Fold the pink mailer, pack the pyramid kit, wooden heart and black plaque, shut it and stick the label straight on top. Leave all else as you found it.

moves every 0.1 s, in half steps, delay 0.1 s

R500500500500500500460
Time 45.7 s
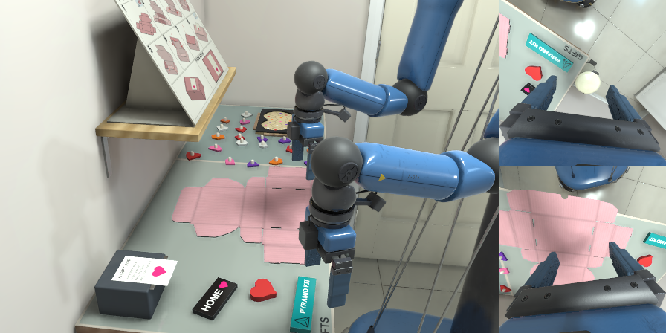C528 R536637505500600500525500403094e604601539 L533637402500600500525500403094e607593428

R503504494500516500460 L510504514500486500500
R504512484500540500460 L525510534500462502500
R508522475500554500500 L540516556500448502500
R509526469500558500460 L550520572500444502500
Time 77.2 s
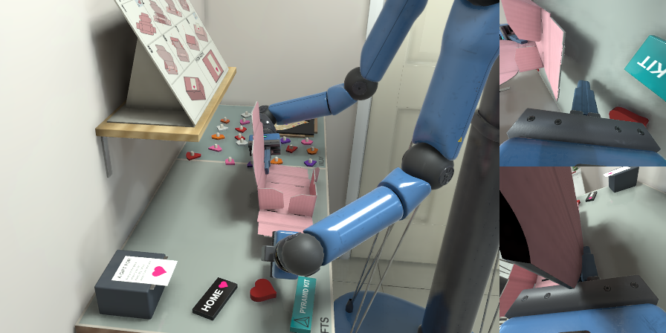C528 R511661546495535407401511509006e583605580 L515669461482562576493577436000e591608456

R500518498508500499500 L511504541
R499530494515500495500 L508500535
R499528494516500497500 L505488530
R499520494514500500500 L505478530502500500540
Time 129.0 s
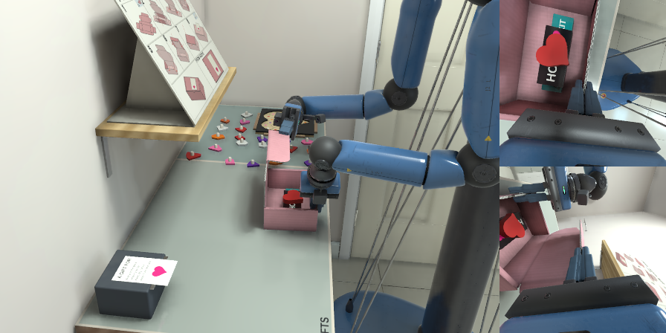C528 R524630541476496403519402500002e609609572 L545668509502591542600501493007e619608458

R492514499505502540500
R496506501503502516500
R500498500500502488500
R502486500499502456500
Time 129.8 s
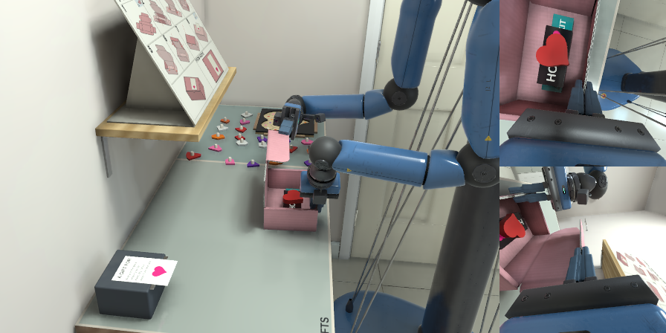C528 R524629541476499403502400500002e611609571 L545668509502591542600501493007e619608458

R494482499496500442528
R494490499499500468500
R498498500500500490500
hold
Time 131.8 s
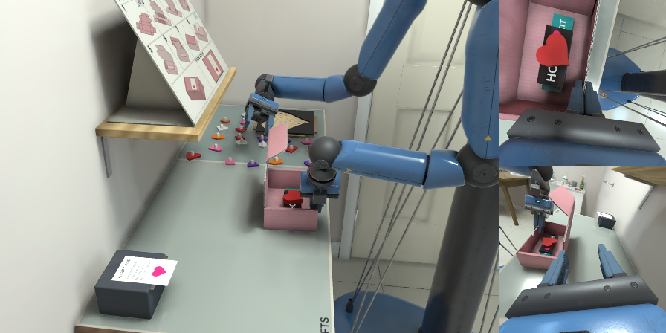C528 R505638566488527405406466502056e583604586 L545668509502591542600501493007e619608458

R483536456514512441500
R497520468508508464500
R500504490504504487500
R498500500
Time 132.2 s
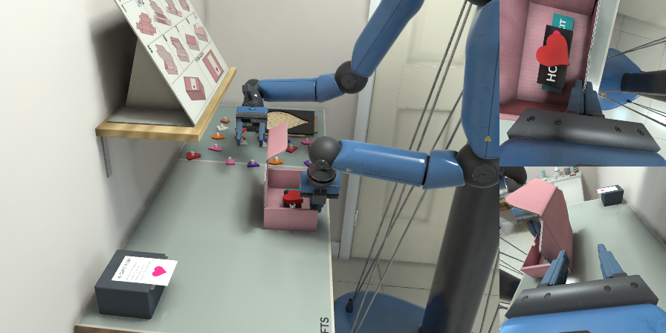C528 R501644559494537407400500507056e576602585 L545668509502591542600500493007e619608459

hold
R502500498
R511500492498502502500
R524500486
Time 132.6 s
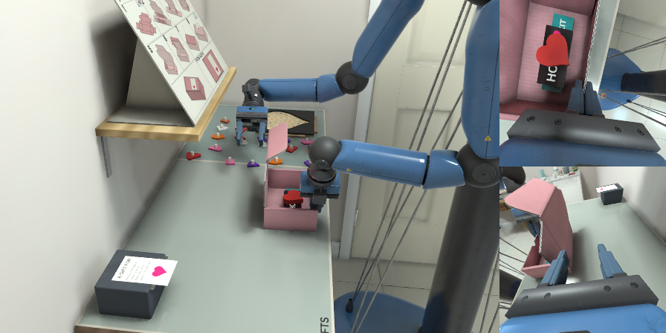C528 R502644559493538408400500508056e577602585 L545668509502591542600501493007e619608458

R538498487
R551500491
R551502489
R544502483
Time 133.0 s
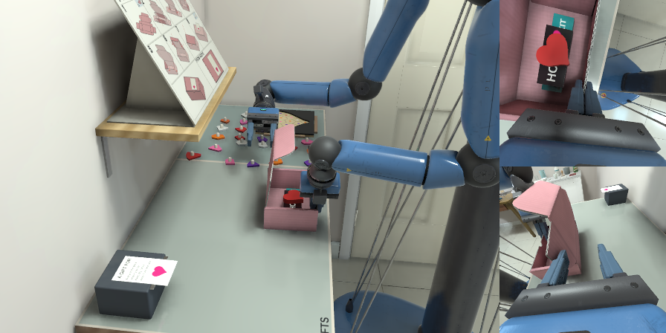C528 R511644557492538408400499509055e586606581 L545668509503591542600501493007e619608459

R532500472
R518500461
R503500455
R492500453498500500481
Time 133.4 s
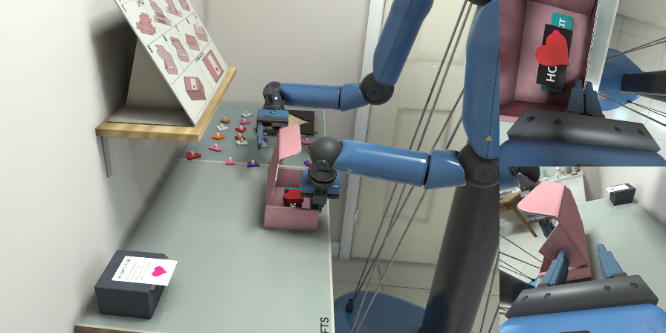C528 R517644550492538408400499508055e594608577 L545668509502591542600501493007e619608458

R483500456
R480500463500502500460
R486500478500502500460
R495500493500500500460
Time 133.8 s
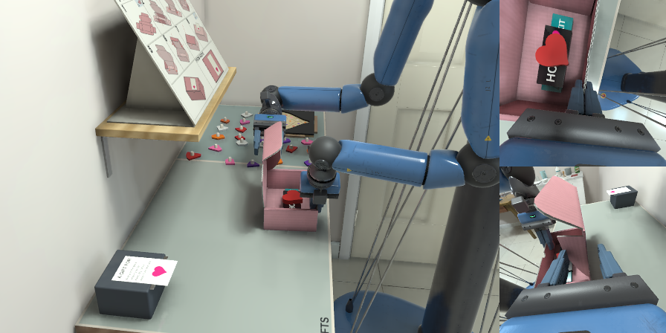C528 R514644542492537408400499508047e594608576 L545668509502591542600500494007e619608458

R498500500500500500460
hold
hold
hold
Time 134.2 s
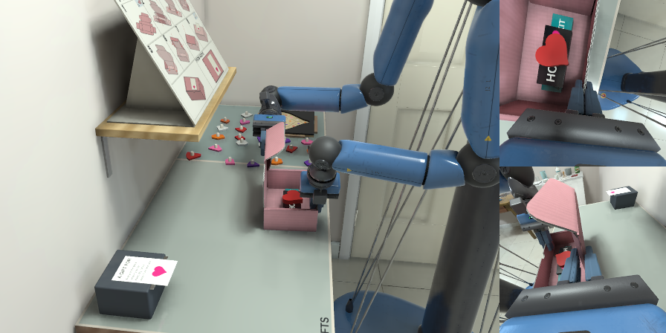C528 R514644542492537407400499508009e594608576 L545668509502591542600501494007e619608458

hold
R493502497500506502521
hold
hold
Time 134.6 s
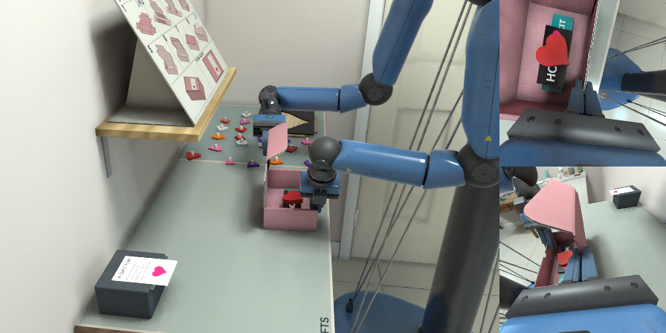C528 R514644542495537407400500506007e593608576 L545668509502591542600501493007e619608459

hold
hold
hold
R498500502500502500500
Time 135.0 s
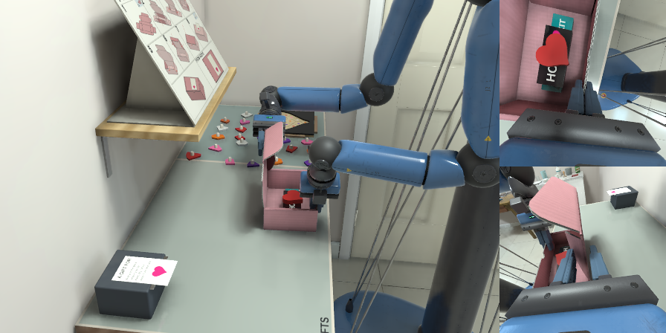C528 R514644542492537407400499508028e594608576 L545668509502591542600501493007e619608458

R500500514
R503500530
R507500556
R508500572 L502508502500502500513
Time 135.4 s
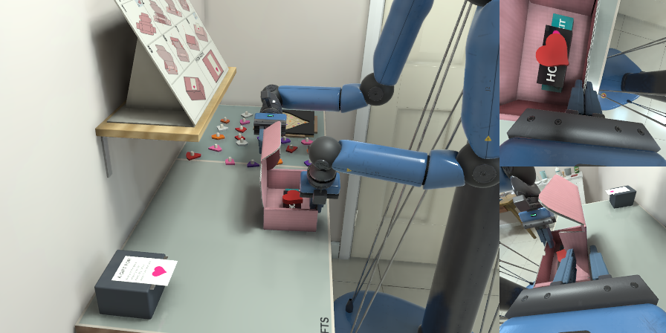C528 R514644546492537407400499509028e594608576 L545668509502591542600501493007e619608458

R505500552
hold
L502508500502500498500
R500500498
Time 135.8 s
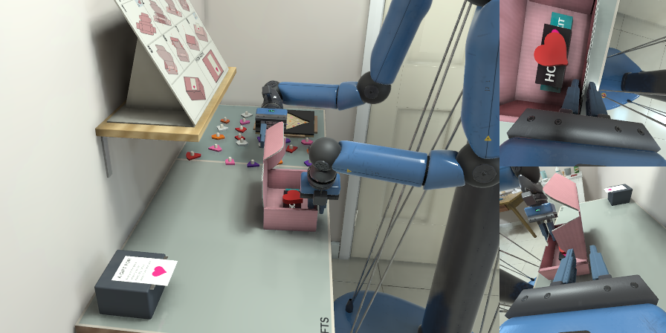C528 R515644555491537407400499509028e593607579 L545670509503591542600500493020e619608458

L500500500500500500500
R506502501502500500500 L500496500
R534510507508500499500 L501480492
R564520509518500499492 L499460480500500500536
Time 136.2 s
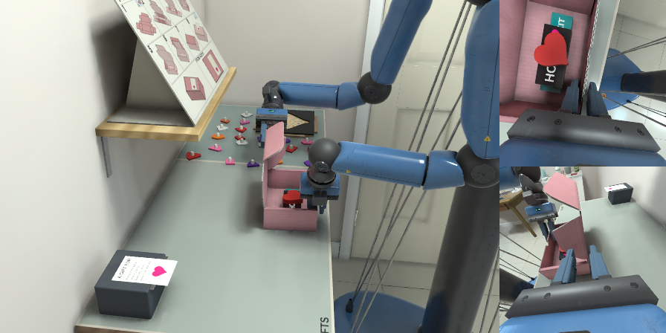C528 R516644555492538408400499509028e593607579 L545669509503591542600500493020e619608459

R585528500532500497500 L493442469
R591532485544500495500 L485434456502500500500
R582532458550500496500 L466448433510500500500
R568532434550500496500 L451470413522502498500
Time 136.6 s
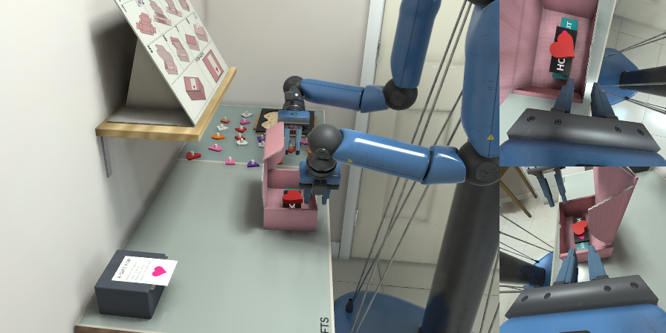C528 R535651554493562422400500509020e610609571 L542656501503590544600500493041e620608460

R557538428548500494500 L440482409532502497500
R548544433546500494500 L433488416538500496500
R528552447538500496500 L415488441540500495500
R506556464528500497500 L399486468540502497500
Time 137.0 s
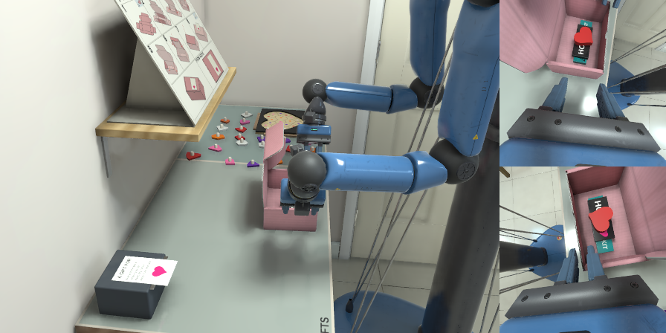C528 R547660539495586449400500509020e628608571 L529652482505576565600500493056e607609464

R498548476514500500500 L389484490542502497500
R497534484504500499480 L388484507542500497500
R499518492 L396482521540500497500
L412480531536500498500
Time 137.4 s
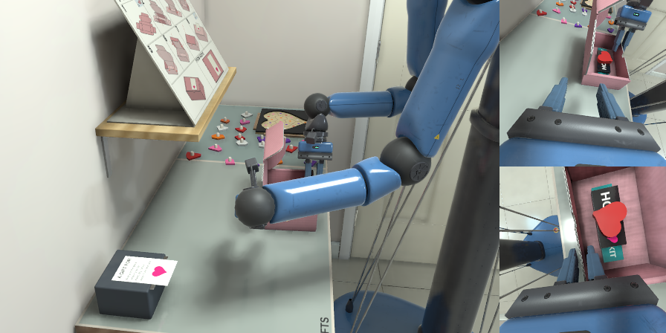C528 R546669534496591458400500509020e627608574 L505649481507551586600500491056e579606455

R502500500 L442478544524498498500
L479478556
L502486546
L506494521500500500500
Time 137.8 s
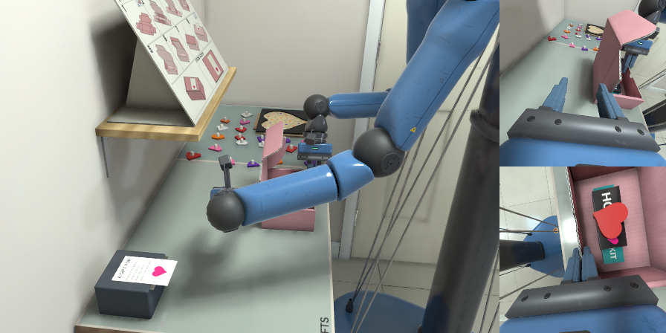C528 R546669534496591458400500509007e627608574 L495644490508538592600500491056e565600454

hold
hold
hold
hold
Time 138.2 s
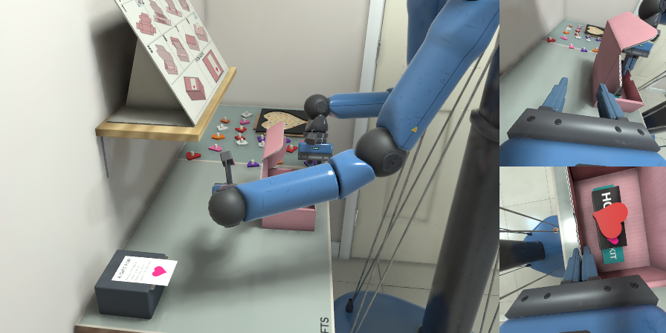C528 R547669534496591458400500509007e627608574 L495644492508537592600500491056e566600455

L508502509500500498500
L519502515499502494500
L536500510
L549498502
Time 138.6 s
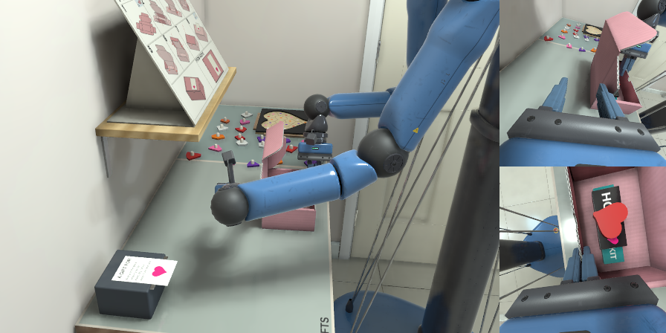C528 R547669534496591458400500509007e627608574 L498644494510538592600497491056e567601456

L555500501
L548498508
L536498522
L524500535
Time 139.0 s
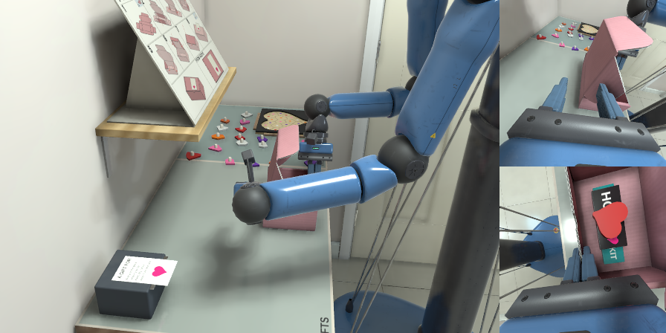C528 R547669534496590457400500509007e627608574 L508644494509538592600498491055e578605458

L514502544
L502502548502498500481
L493500546
L489500540500500500460
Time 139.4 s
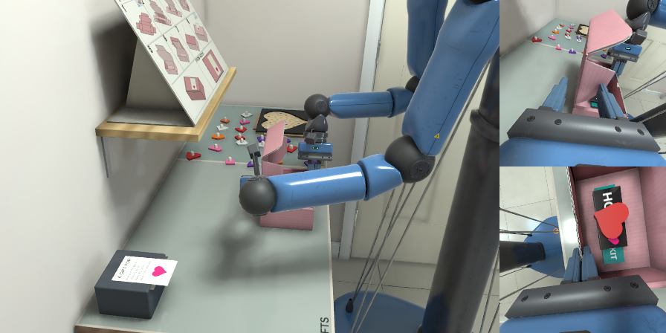C528 R546669534496590458401500510007e627608574 L510644503509537592600497491056e583607460

L492500524500500500460
L497500507500500500460
L498500500500498500463
hold
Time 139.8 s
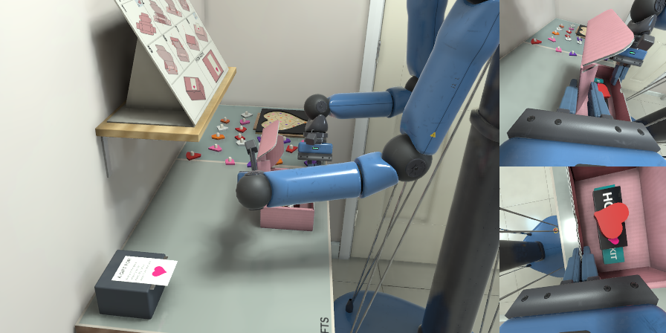C528 R546669534496591458400500510007e627608574 L509644507510537592600497491017e581607461

L500500500500500500500
L498500502500498500520
L496500503
hold
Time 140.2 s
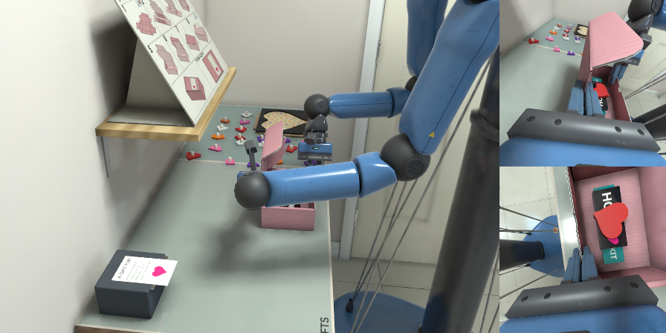C528 R546669534496591458400500509007e627608574 L510644507512537592599496488007e580606461

hold
L498500502
hold
L500500498
